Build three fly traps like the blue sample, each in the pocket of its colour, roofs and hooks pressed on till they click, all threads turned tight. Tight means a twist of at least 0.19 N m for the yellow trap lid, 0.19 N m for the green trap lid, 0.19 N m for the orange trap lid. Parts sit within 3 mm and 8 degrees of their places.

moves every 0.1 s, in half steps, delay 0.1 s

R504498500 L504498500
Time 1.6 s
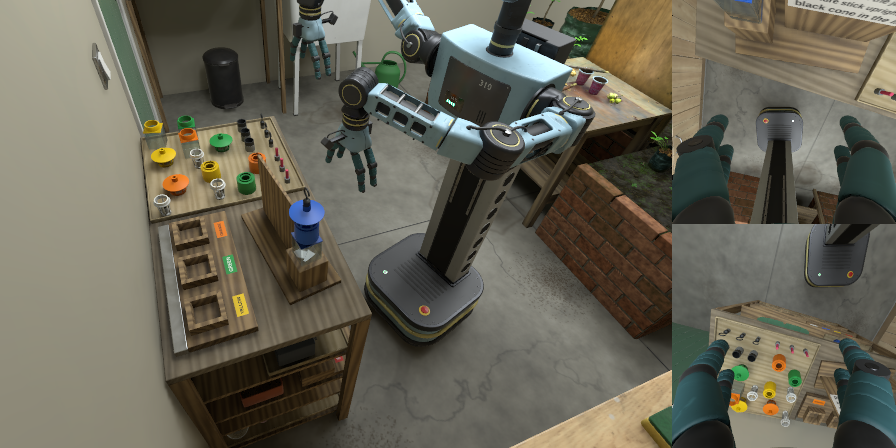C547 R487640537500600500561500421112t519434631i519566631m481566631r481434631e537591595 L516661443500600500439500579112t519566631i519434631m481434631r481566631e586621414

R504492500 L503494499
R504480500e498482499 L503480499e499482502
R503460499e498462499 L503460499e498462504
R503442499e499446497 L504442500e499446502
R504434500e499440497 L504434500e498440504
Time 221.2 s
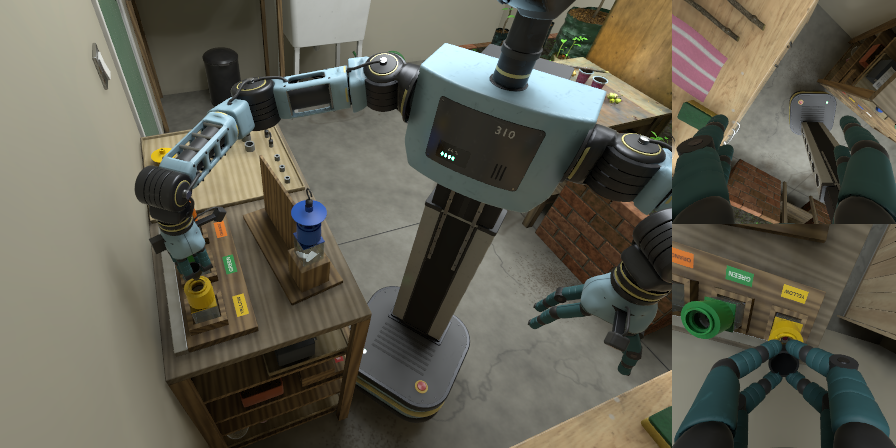C547 R434671372500600501562500422003t519491629i519510630m481509630r481491630e463617443 L601639322500600500416500555112t519566631i519434631m481434631r481566631e675602333

Ri502482491m502482491r502519490
Ri502482491m502482491r502519489
R501502503i502482491m502482491r502519489
Ri502482491m502482491r502519490
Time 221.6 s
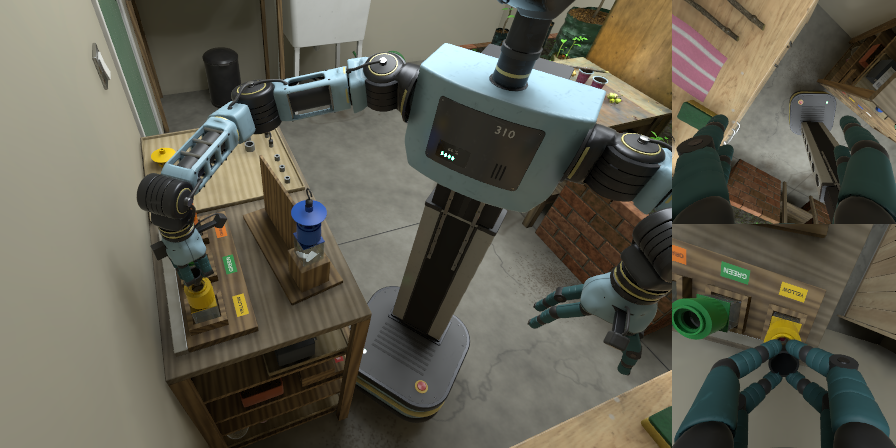C547 R434674370500600500562500422003t519491629i519510630m481509630r481491630e463618442 L601639322500600500416500555112t519566631i519434631m481434631r481566631e675602333

Ri502482491m502482491r502519490
Ri502482491m502482491r502519490
Ri502482491m502482491r502519490
Ri502482491m502482491r502519490
Ri502482491m502482491r502519490
R501500503i502482491m502482491r502519490
Ri502482491m502482491r502519490
Ri502482491m502482491r502519490
Ri502482491m502482491r502519490
Ri502482491m502482491r502519490
Ri502482491m502482491r502519490
Ri502482491m502482491r502519490
R499506502i502482491m502482491r502519490
R499520502i502482491m502482491r502519490
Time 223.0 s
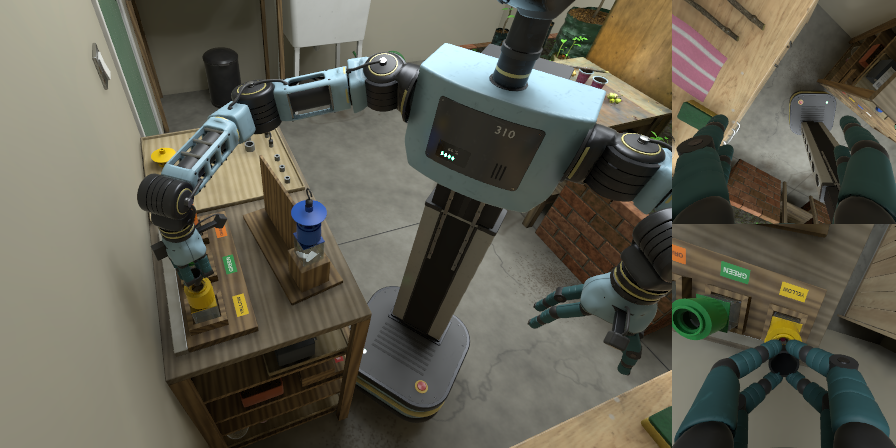C547 R434674371500600500562500422003t519491629i519510630m481509630r481491630e463618442 L601639322500600500416500555112t519566631i519434631m481434631r481566631e675602333

R499530502i502482491m502482491r502519490
R499532502i502482491m502482491r502519490
R499524502i502482491m502482491r502519490
Ri502482491m502482491r502519490
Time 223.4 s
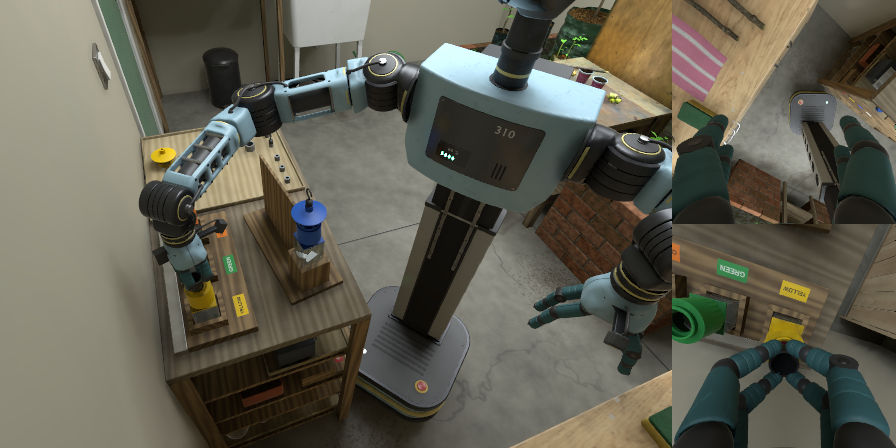C547 R434679371500600500562500422003t519491629i519510630m481509630r481491630e464620442 L601639322500600500416500555112t519566631i519434631m481434631r481566631e675602333

R501506503i502482491m502482491r502519490
Ri502482491m502482491r502519490
Ri502482491m502482491r502519490
Ri502482491m502482491r502519490
Ri502482491m502482491r502519490
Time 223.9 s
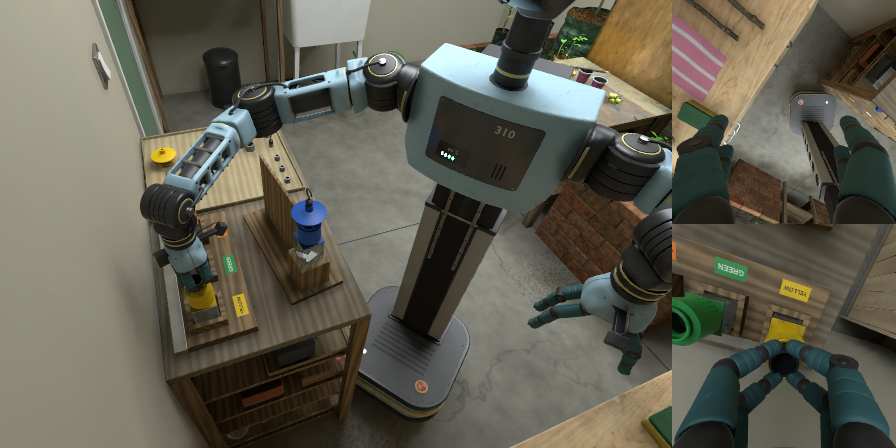C547 R434680371500600500562500422003t519491629i519510630m481509630r481491630e464620441 L601639322500600500416500555112t519566631i519434631m481434631r481566631e675602333

Ri502482491m502482491r502519490
R504500502i502482491m502482491r502519490
R504504502i502482491m502482491r502519490
R504508502i502482491m502482491r502519490
R501512503i502482491m502482491r502519490
R501512503i502482491m502482491r502519491
R501512503i502482491m502482491r502519491
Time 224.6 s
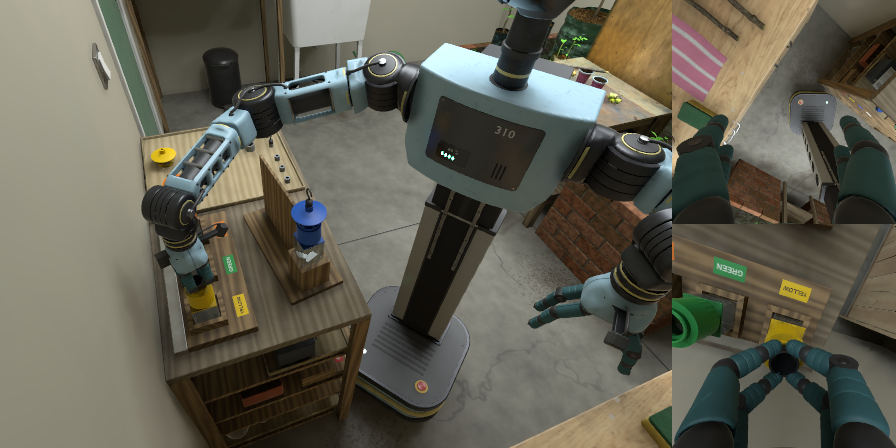C547 R434681371500600500562500422003t519491629i519510630m481509630r481491630e464621441 L601639322500600500416500555112t519566631i519434631m481434631r481566631e675602333

R502512501i502482491m502482491r502519490
R501500503i502482491m502482491r502519490
Ri502482491m502482491r502519490
Ri502482491m502482491r502519490
